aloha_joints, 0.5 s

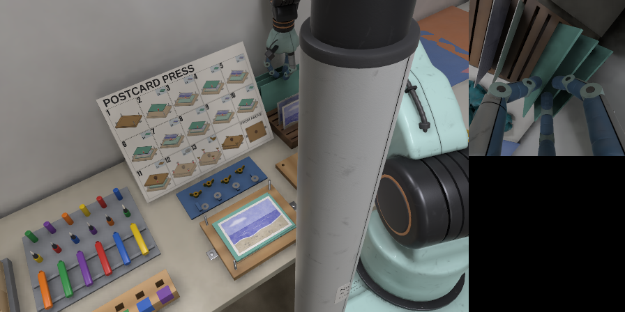R joints 13 56 63 1 58 -20, 628 -147 916, -1 0 -100, 99 11 -1, 17, tips 0 -17 147, 14 8 147, -15 8 147. Torso joints 319. Base. Camera -150 318 1559, 63 -22 -75, -42 -90 -8
[0.228, 0.972, 1.099, 0.021, 1.005, -0.346, 0.12, 0.000, -0.017, 0.147, 0.014, 0.008, 0.147, -0.015, 0.008, 0.147, 0.319, 0.000, 0.000, 0.000]

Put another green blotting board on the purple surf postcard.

[0.228, 0.996, 1.114, 0.020, 0.963, -0.350, 0.12, 0.000, -0.017, 0.147, 0.015, 0.009, 0.147, -0.015, 0.008, 0.147, 0.319, 0.000, 0.000, 0.000]
